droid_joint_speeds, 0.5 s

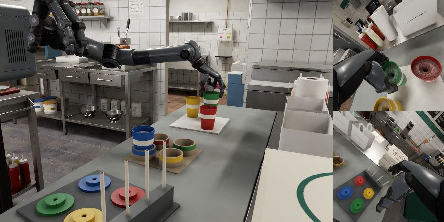R joints 77 94 -55 131 80 -75 61, 536 -223 367, 0 0 -100, 100 0 0, 96, tips 17 -13 122, 29 106 123, 6 107 125, -18 107 121. L joints 40 53 -17 59 45 -62 18, 694 554 140, -1 -1 -100, -94 -34 1, 64, tips 17 -6 124, 27 -87 125, 6 -87 125, -13 -41 58. Torso joints 759. Camera 923 -662 392, -33 91 -26, 94 34 1

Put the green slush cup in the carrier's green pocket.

[0.00, -0.01, 0.00, -0.01, 0.00, 0.00, 0.00, 0.00, 0.000, 0.000, 0.000, 0.000, 0.000, 0.000, 0.000, 0.000, 0.000, 0.000, 0.000, 0.000, 0.20, 0.10, 0.03, 0.30, 0.19, -0.38, -0.16, 0.49, 0.000, 0.000, 0.000, 0.000, 0.000, 0.000, 0.000, 0.000, 0.000, 0.000, 0.000, 0.000, 0.000]
